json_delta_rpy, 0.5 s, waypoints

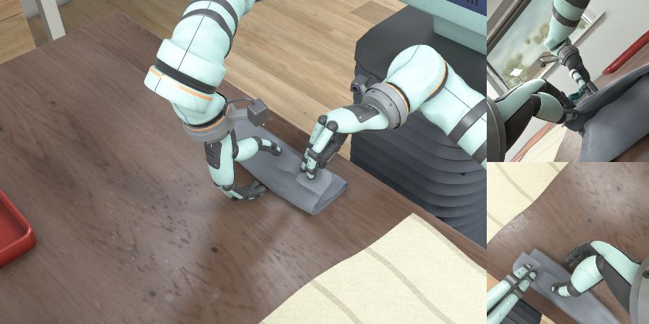R 575 47 52, -80 12 -59, 59 0 -81, 44, tips 13 11 104, 18 67 105, 3 68 105. L 536 91 59, 69 -7 -72, -72 0 -70, 0, tips 12 -31 105, 18 -40 105, 4 -40 106. Base. Camera 957 494 629, -44 -57 -69, -75 66 -6

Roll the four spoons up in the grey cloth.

{"right": {"position": {"x": -3.6, "y": 2.6, "z": -2.9}, "rotation": {"roll": 0.0, "pitch": 0.2, "yaw": 0.0}, "thumb": {"thumb_x": 0.1, "thumb_y": -0.3, "thumb_z": 0.0}, "index": {"index_x": 0.0, "index_y": 0.2, "index_z": 0.0}, "middle": {"middle_x": 0.0, "middle_y": 0.1, "middle_z": 0.0}}, "left": {"position": {"x": 0.2, "y": 0.1, "z": 0.2}, "thumb": {"thumb_x": 2.5, "thumb_y": -20.1, "thumb_z": -8.0}, "index": {"index_x": -2.2, "index_y": 12.1, "index_z": -6.0}, "middle": {"middle_x": 0.1, "middle_y": 6.3, "middle_z": -3.3}}, "base": {"forward": 0.1, "left": 0.0, "turn_left": 0.0}}
